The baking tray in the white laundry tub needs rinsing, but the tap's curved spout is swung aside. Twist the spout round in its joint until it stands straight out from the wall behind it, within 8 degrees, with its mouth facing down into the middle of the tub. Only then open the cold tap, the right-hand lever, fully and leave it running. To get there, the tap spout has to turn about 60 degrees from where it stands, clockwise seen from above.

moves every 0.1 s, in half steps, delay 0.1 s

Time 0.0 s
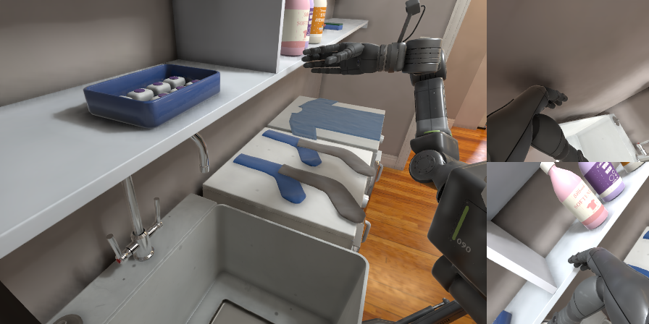C531 R545532420404513477477507597096t515488623i521606624m504606625r487607622l472604602e643546464 L546612248429527565563483576096t515512623i521394624m504394625r487393622l472396602e628665251

hold
E489502
E464508
E434516
R500498500 E412521
L500498500 E411521
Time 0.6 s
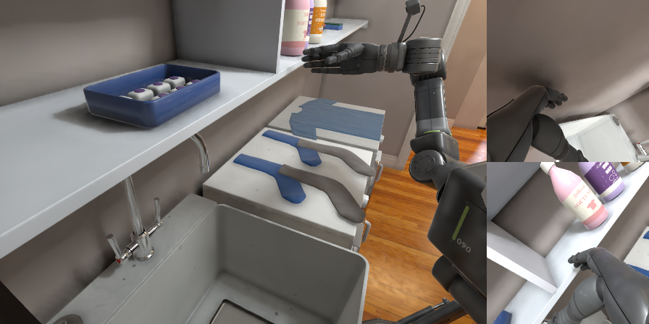C531 R545532420404513476477507597096t515488623i521606624m504606625r487607622l472604602e643546464 L546612248429527565563483576096t515512623i521394624m504394625r487393622l472396602e628665251

E433516
hold
hold
hold
hold
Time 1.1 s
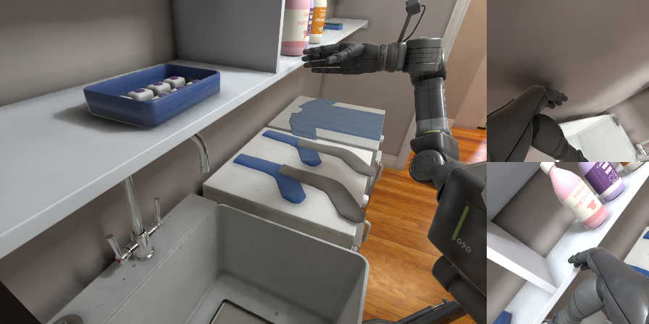C531 R545532420404512477477507597096t515488623i521606624m504606625r487607622l472604602e643546464 L546612248429527565563483576096t515512623i521394624m504394625r487393622l472396602e628665251

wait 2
R499502498
R501514497490502498500t500506501i500494501m500494500r500494500l500496502
R503526497481504495500t500511501i500489501m500488500r500488500l500491504
R505538496475506493500t500511501i500488501m500488500r500488500
R507546495470508491500t500512500i500488500m500488500r500488500
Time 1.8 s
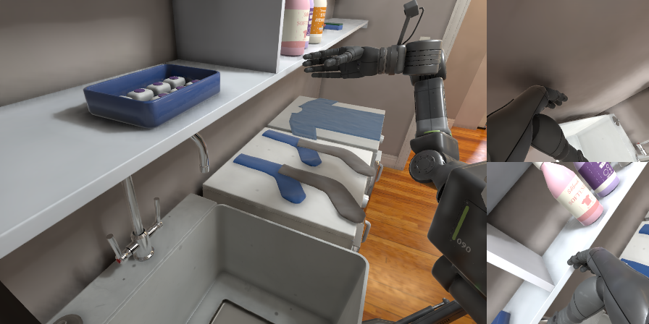C531 R545535419403512477479514597090t515494624i521599626m504600625r488600622l472600605e642546464 L546612248429527565563483576096t515512623i521394624m504394625r487393622l472396602e628665251

R506548493467508490500t500512500i500489500m500488500r500488500l501495503
R504548494466508491500t500512500i500489500m500488500r500488500l501490503
R500550496466508491500t500504500i500499500m500499500r500495500l500490502
R498550495467506490500t501518498i500492499m500496499r500495500l500491501
R494550496467506490500t500503500i500496500m500495500l500496500
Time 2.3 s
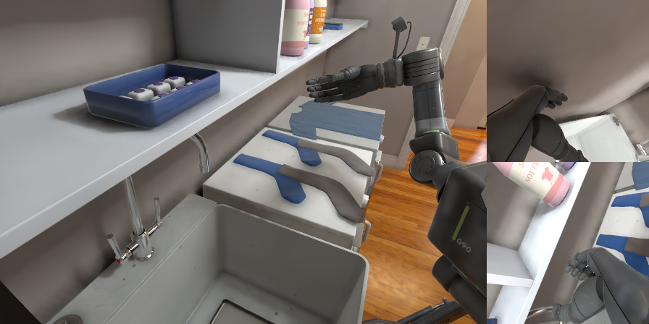C531 R546550418403513481489547588058t515511624i521583626m504584625r488582622l472585609e639546464 L546612248429527565563483576096t515512623i521394624m504394625r487393622l472396602e628665251

R492548497466508491500t500501500i500496500m500495500r500497500l500497500
R490548498466508491500t500504500i500497500m500499500l500498500
R488548499467506490500t500499500i500499500m500499500
R487548499467506490500
R487546499467508490500i500501500
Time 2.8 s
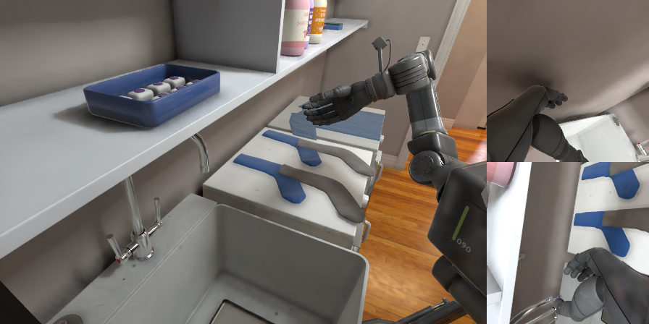C531 R544563417403516482499572569045t515518624i521577625m504579625r488579622l472581609e634549468 L546612248429527565563483576096t515512623i521394624m504394625r487393622l472396602e628665251

R489538500473506492500i500501500
R491530500478504494500
R494518501488502497500
hold
hold
